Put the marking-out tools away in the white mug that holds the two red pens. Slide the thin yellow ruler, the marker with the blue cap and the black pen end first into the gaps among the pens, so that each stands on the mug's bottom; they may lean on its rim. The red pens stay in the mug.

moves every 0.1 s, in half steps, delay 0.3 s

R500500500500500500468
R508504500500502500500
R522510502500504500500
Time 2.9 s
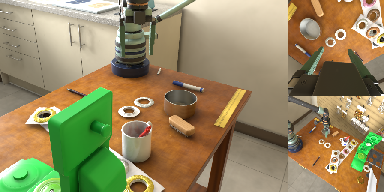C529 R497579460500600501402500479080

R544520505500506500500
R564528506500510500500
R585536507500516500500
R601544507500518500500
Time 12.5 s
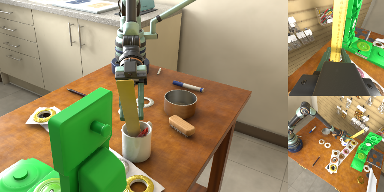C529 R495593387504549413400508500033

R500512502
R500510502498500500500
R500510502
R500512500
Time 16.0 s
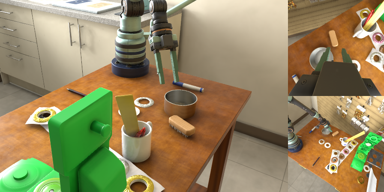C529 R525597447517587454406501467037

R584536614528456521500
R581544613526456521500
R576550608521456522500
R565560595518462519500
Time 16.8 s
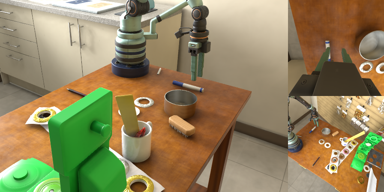C529 R557616492503600498442500419037

hold
hold
hold
R500504498
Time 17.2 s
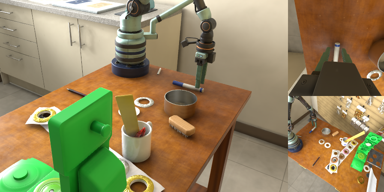C529 R560625497499600501447500415037

R499508498
R497512497
R497516497499500498500
R499518498
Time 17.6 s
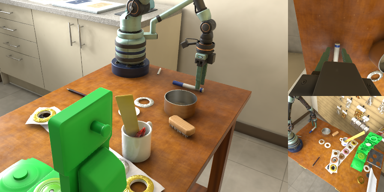C529 R560625497499600501447500415037

R498518500
R500514500
R500510500500502500463
hold
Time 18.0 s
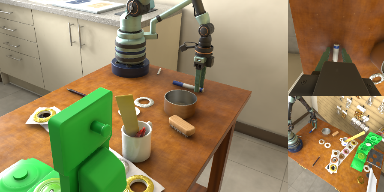C529 R559629496500600500447500415037

R500500498500500500500
R500502500500500500504
hold
hold
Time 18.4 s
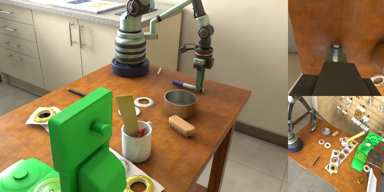C529 R559630496500600500447500415017

hold
hold
R500500500500500500480
hold
hold
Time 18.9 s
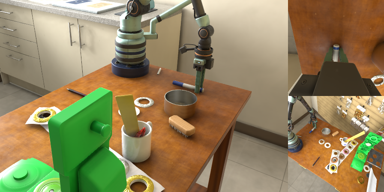C529 R559630496500600500447500415021

hold
R500494500
R499478498
R495456488497504497500
R487432472494510492500
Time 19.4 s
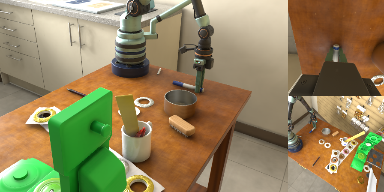C529 R559630496500600500447500415016

R475416450489518485500
R463410427483526479500
R455416408476532473500
R447422392472536472500
